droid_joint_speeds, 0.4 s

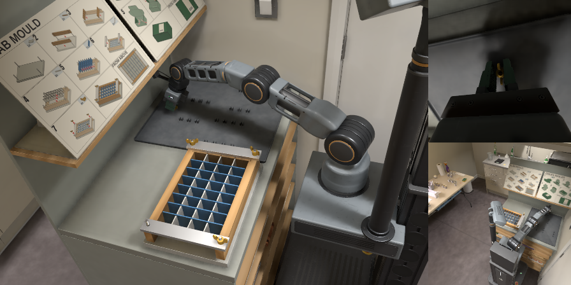R joints 15 65 39 8 54 -21, 749 -160 26, 41 1 -91, 4 -100 0, 17. Torso joints 439. Base. Camera 18 934 968, 34 -66 -67, -92 -37 -10

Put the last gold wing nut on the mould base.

[-0.21, -0.46, 0.63, -0.01, -0.01, -0.33, 1.00, 0.000, 0.000, 0.000, 0.000]
